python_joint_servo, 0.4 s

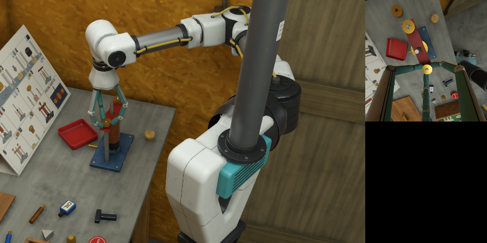R joints 82 48 -89 115 82 -88 -89, 532 -184 1002, 0 0 -100, -92 40 0, 23, tips 0 -16 198, 18 8 199, -15 8 199. Torso joints 466. Base. Camera -365 636 2078, 45 -60 -66, -76 -65 8
arm.servo_j([1.426, 0.839, -1.553, 2.010, 1.435, -1.534, -1.555])
arm.gripper.move(0.023)
arm.move_thumb(0.000, -0.016, 0.198)
arm.move_index(0.018, 0.008, 0.199)
arm.move_middle(-0.015, 0.008, 0.199)
torso.move(0.466)
base.move(0.000, 0.000, 0.000)

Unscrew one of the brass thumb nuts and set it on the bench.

arm.servo_j([1.442, 0.846, -1.575, 2.019, 1.443, -1.517, -2.615])
arm.gripper.move(0.022)
arm.move_thumb(0.000, 0.008, 0.188)
arm.move_index(-0.020, -0.008, 0.182)
arm.move_middle(0.023, -0.004, 0.182)
torso.move(0.468)
